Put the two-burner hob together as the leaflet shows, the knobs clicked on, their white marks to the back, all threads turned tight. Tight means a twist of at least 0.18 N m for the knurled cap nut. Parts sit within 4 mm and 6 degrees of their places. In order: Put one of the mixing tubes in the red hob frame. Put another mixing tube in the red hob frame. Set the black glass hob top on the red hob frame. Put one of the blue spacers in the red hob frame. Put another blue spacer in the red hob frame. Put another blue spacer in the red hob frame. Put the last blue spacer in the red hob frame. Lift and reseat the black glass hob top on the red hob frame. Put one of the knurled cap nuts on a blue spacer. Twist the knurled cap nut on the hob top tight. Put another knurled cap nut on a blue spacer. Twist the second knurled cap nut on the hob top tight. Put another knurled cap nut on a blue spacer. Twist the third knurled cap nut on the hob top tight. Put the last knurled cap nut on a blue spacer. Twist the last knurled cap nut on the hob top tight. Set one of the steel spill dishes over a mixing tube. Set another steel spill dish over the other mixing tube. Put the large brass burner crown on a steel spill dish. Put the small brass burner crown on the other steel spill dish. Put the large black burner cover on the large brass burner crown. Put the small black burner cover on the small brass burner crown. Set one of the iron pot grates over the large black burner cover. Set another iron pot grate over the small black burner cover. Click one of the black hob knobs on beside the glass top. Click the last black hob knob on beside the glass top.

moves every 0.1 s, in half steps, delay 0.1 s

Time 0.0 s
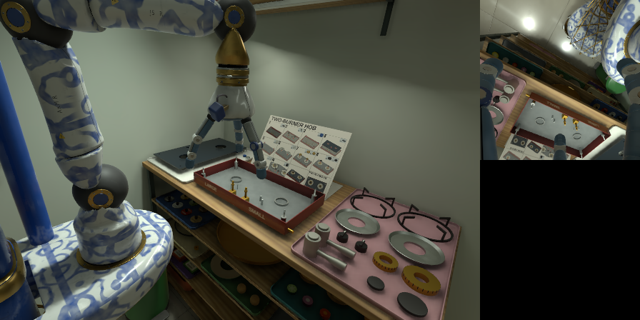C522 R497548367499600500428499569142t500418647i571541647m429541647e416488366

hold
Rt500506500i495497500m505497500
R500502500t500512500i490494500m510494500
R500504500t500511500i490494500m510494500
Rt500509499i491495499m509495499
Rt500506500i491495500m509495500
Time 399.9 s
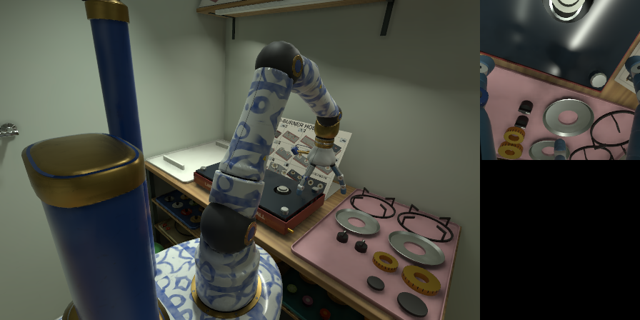C522 R580601435500600500582501557142t500411643i577545643m424544643e524504386

R598506467500506500500
R595512468500506497500
R590520469500506497500
R569544476
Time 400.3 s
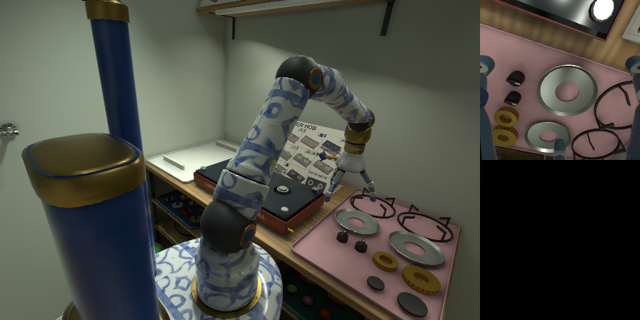C522 R601603428499600499585501553142t500411643i577545643m424544643e537511388

R542566486
R518562496
R504546498
R498524499
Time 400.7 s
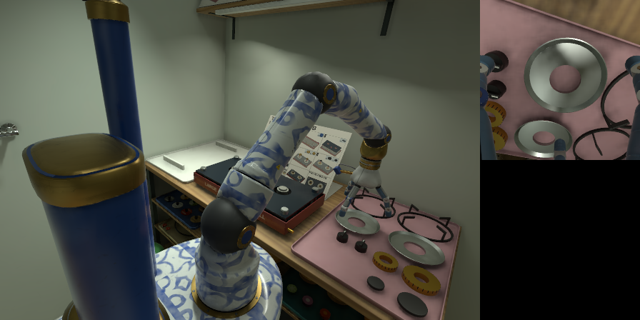C522 R607616426499600499585501552142t500411643i577545643m424544643e543517391

hold
hold
hold
R508518506
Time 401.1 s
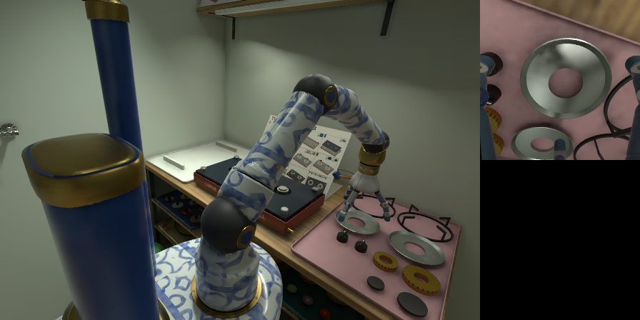C522 R607617426500600500585500552142t500411643i577545643m424544643e543517391

R514536508
R513542507
R506538502
R503530500
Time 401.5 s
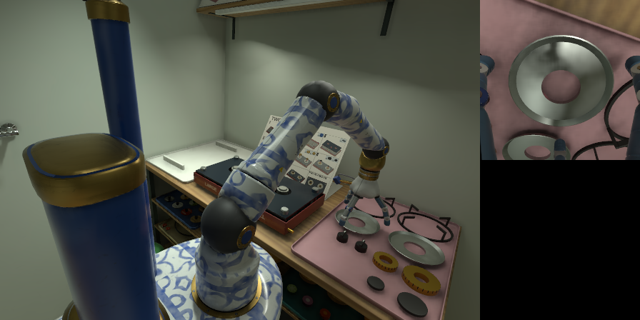C522 R609626427500600500585501552142t500411643i577545643m424544643e547522393

R502520501
R500510500
hold
hold
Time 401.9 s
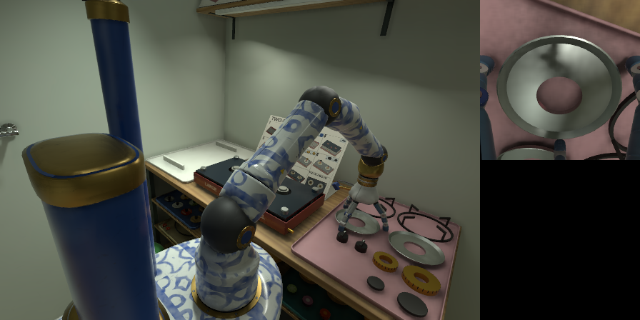C522 R610629427500600500585500552142t500411643i577545643m424544643e548524394

Rt500505502i497498502m501500501
Rt500510504i492495504m506497504
Rt500513503i489494503m509495504
Rt500509502i490494502m510494503
Ri491495501m509495501
